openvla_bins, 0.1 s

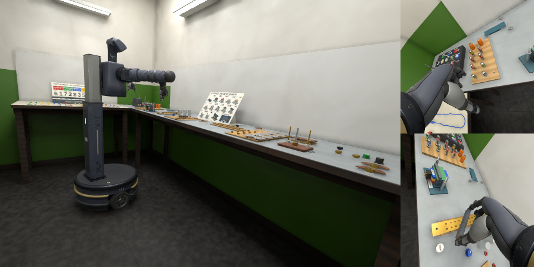R -389 -349 1882, -8 98 20, 3 -20 98, 56, tips 15 -3 125, 15 91 126, 6 45 62, -10 43 56, -22 41 51. L -810 -497 2164, -8 98 19, -52 12 -84, 62, tips 15 5 125, 15 -99 126, 6 -44 74, -10 -40 66, -21 -39 60. Base. Camera 1025, 8 -98 -19

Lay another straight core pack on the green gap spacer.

120 126 137 128 117 126 108 128 128 128 128 128 128 128 128 128 128 128 128 128 128 128 128 128 128 128 128 128 163 128 128 128 128 128 128 128 128 128 128 128 128 128 128 128 128 128 128
